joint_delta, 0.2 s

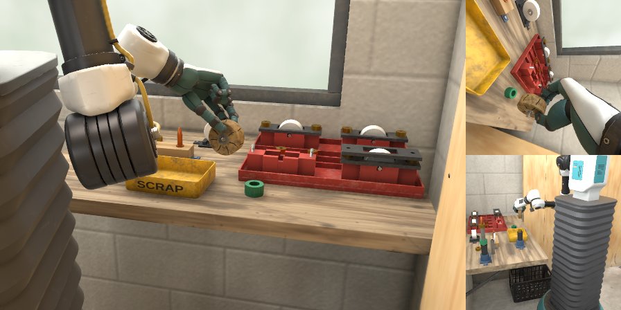R joints -24 13 126 -42 -89 17, 234 -425 162, -35 -62 -71, 87 -49 0, 23, tips 14 28 124, 24 65 125, 6 65 125, -10 43 56, -22 41 51. Torso joints 447. Base. Camera -626 -352 406, 94 -10 -34, -10 -100 1

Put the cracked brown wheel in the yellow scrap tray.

R498506500505499504485t501521493i499490497m499489496r500500500l500500500 B496523559
